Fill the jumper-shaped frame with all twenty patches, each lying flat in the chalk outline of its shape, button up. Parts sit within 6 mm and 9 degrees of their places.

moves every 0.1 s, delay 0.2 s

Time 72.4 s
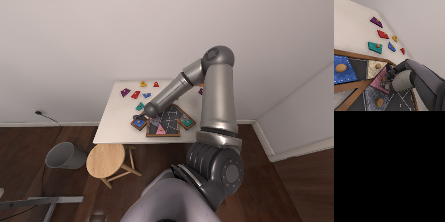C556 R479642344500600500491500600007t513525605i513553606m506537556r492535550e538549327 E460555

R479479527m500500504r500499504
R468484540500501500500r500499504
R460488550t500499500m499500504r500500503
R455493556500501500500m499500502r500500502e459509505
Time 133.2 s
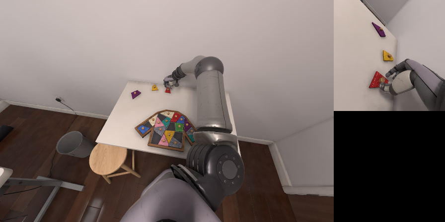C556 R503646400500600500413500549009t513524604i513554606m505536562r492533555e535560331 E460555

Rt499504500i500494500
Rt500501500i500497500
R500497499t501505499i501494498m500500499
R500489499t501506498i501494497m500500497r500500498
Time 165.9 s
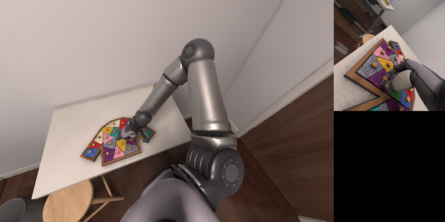C556 R453645304500600500402500482003t513529604i513551605m505537556r492535549e521545326 E460555

R499499499t500504499i500496499
R499498499t500501500i500499500
R499495499t500499500i500501500
R500491500t500498500i500502500
R500484501500501500500t500497500i500503500
R501479505500503500500t500496500i500504500
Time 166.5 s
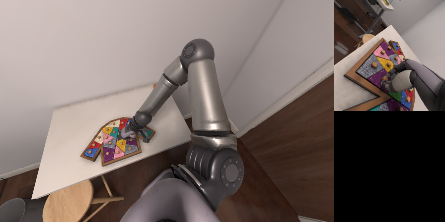C556 R453644304500600500402500482004t513528605i513552605m505537556r492535549e521543325 E460555

R504476516500507500500t500492500i500506500m500500502r500499503
R508477530500512500500t500493500i500505500m500499503r500499504
R512481547500518500500m500499503r500499505
R515486559500524500500i500502500m500500504
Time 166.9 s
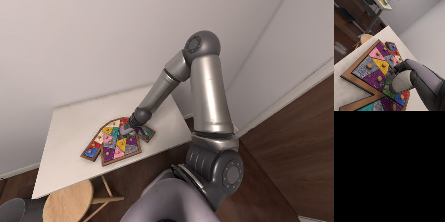C556 R454637308500600500401500487013t513522605i513558605m505537557r492534551e524536321 E460555

R517492567500527500500r500500502
R519496571500529500500
R519499574501529499500
R520499574501530499500
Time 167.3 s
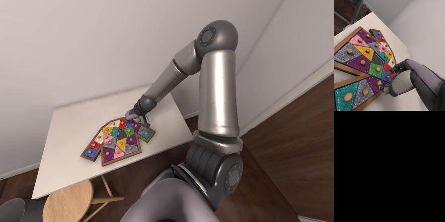C556 R460633331500600499402500519017t513519605i513561605m505536562r492534555e530533319 E460555

R519499574501530499500m500500501
R519499574501530500500
R520500574501530500500
R520500574501530500500
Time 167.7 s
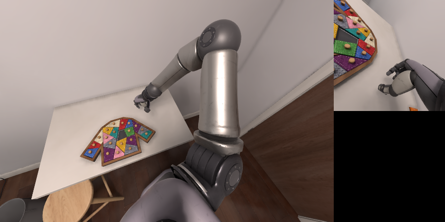C556 R466633356500600499414500551017t513518605i513561605m505536562r492534555e528533319 E460555

R520500573500530500500
R519499573501529500500e447515501
R519501571501528500500e441525501
R516503568501527500500e442537502
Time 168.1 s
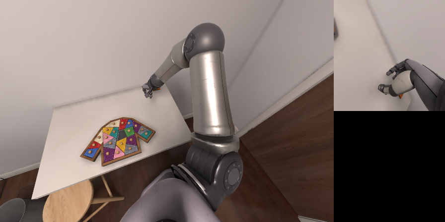C556 R473634378500600499434501575017t513518605i513561605m505536563r492534555e515536320 E460555

R513507559501523500500
R510512548501519500500
R507517533501514500500
R504519521501509499500
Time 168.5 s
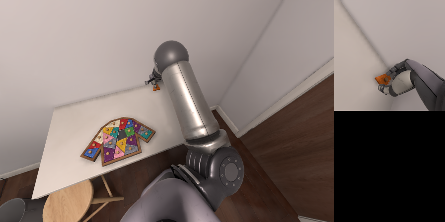C556 R479636403500600499461501592017t513518605i513561605m505536563r492534555e499550322 E460555

R502514510
hold
R501501500501501500500
hold
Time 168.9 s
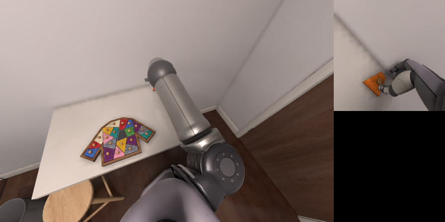C556 R480641408500600499469501595017t513518605i513561605m505536563r492534555e496559323 E460555

hold
hold
hold
hold
hold
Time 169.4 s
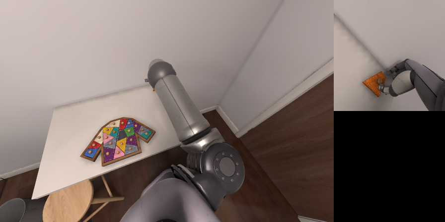C556 R480641408500600500469500595017t513518605i513561605m505536563r492534555e496559323 E460555

R501498499
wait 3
R499508498t500505500i500496500
R499516498t500506500
R499517498i500495500
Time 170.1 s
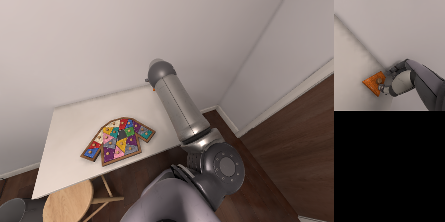C556 R481643408500600500469500595014t513521605i513559605m505536563r492534555e497559324 E460555

R499512498t500505500i500495500
R499506498t500504500i500495500
Rt500505500i500495500
R500500499t499505500i500495500
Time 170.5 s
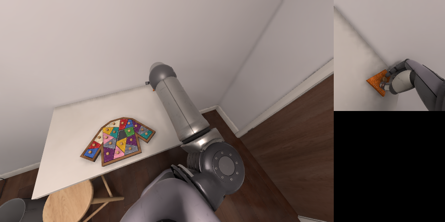C556 R480647408500600500469500595006t513526605i513553605m505536563r492534555e497562324 E460555

R500498499t499505500i500495500
R500490499t500503499i500497499
R499480498t501506498i501494498m500500498r500500499
R496468491m500500497r500500497
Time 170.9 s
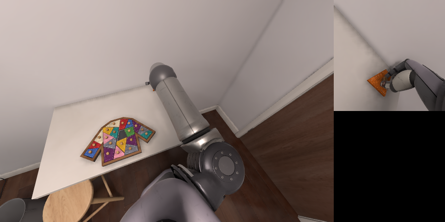C556 R480646408500600500469500595003t512528605i513551606m505536563r492534555e497562324 E460555

R492461481500499500500t501508498i501492498
R485462464m500500497
R478468448500498500500m500500497r500500498e490447469
R472478436500498500500e494449467
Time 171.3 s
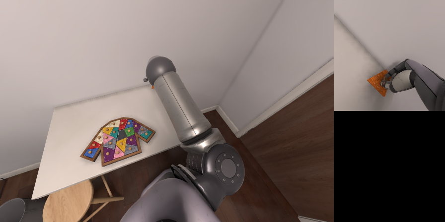C556 R478635403500600500469500595003t513528605i513551606m505536559r492534552e495550320 E460555

R469488429499497500500
R468495426499497500500m500501498r500501499
R468498424499497499500
R468499424500497499500
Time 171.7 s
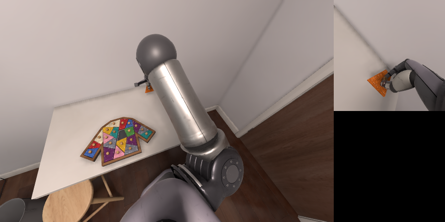C556 R467630378499600500466500594003t513528605i513550606m506537556r492534550e495534310 E460555

R467499424500497500500e504479481
R467499425500497500500e499483480
R467499425499497500500e491486476
R468499425499497500500e484488471
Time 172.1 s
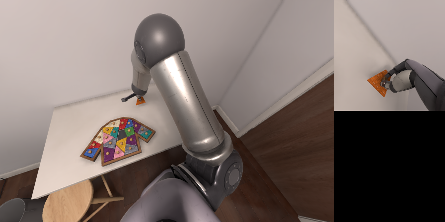C556 R457630356500600500463500593003t513528605i513550606m506538556r492535550e497525303 E460555

R468500425499497500500
R469503428500497500500
R471509432
R475516442500498500500e480509488
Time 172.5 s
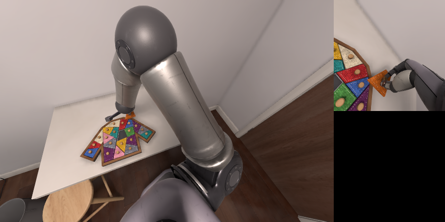C556 R446630331500600500460500592003t513528605i513550606m506538556r492535550e491522293 E460555

R480521453499498500500e482516501
R486524469e485519509
R492523481e487519512
R496516490e492514511
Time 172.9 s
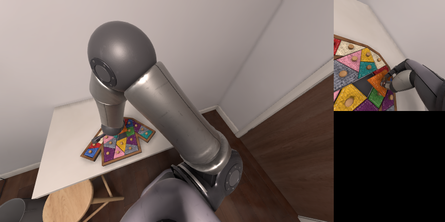C556 R438637314500600500458500591003t513528605i513550606m506538556r492535550e484526290 E460555

R498508495e497508507
hold
hold
hold
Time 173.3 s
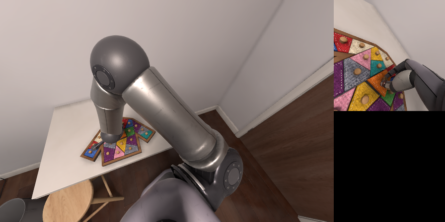C556 R437640312500600499458500591003t513528605i513550606m506538556r492535550e482530293 E460555

hold
hold
hold
R500500501
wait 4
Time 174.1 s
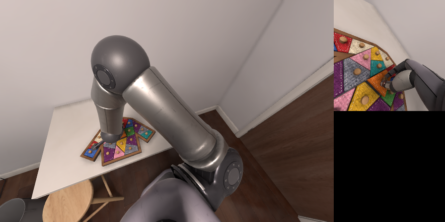C556 R437641312500600499458501591003t513528605i513550606m506538556r492535550e482530293 E460555

R500502499501499500500
R499505499501498500500
R499506499500498500500
R499506499
R500505499
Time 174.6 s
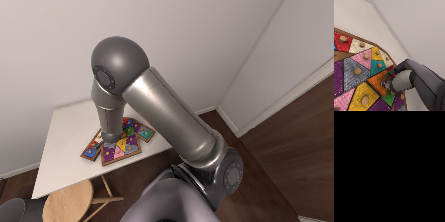C556 R437642312500600500456500590003t513528605i513550606m506538556r492535550e481531293 E460555

R500505499
R500505499
R500505499
hold
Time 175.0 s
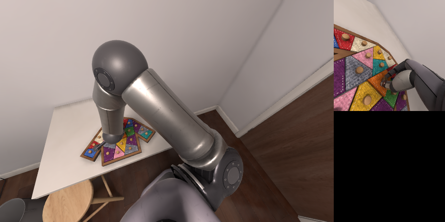C556 R437644312500600499456500590003t513528605i513550606m506538556r492535550e480533294 E460555

hold
hold
hold
hold
R500501499
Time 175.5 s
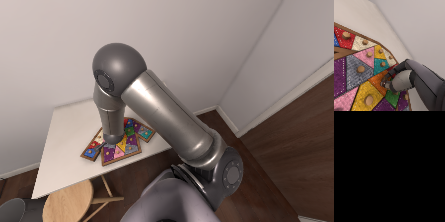C556 R437645312500600500456500590003t513528605i513551606m506538556r492535550e480533295 E460555

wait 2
R500500499t500506498i501495498
R500499499t500502500i500498500
R500496499t500499500i500501500
R500491499t500498500i500502500
R500483500t500497500i500503500
R500476500500499499500t500496500i499504500
R501470502497497496500t500489499i499510499m500500502r500499502
